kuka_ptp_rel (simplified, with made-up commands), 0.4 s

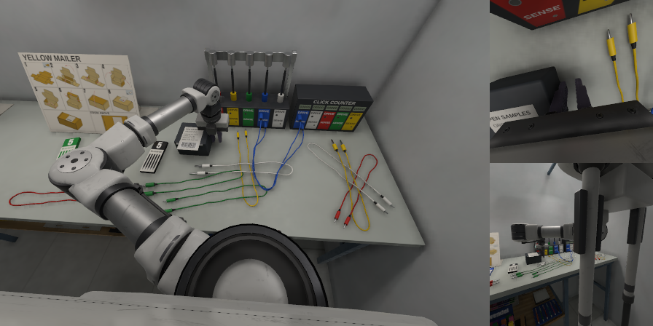R joints -67 90 93 99 93 83 148, 755 150 30, 8 0 -100, -2 -100 0, 17. Torso joints 598. Base. Head 4 54. Camera 243 3 579, 59 4 -81, 6 -100 0

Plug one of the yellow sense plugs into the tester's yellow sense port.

PTP_REL {A1 0.75, A2 0.18, A3 -0.74, A4 6.75, A5 6.84, A6 -5.39, A7 -10.57}
GRIP(20.4)
SET_base({forward -0.1, left 0.4, turn_left 0.12})
